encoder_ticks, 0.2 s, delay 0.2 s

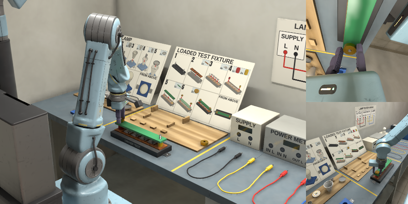R joints 0 14 35 126 -25 50 -89, 377 181 73, 0 0 -100, -88 -47 0, 35. Torso joints 379. Camera -598 -945 736, 67 65 -37, 69 -72 -1
2053,2204,2443,3487,1768,2613,1036,35,379

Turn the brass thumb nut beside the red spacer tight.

2150,2227,2538,3478,1719,2626,561,20,379
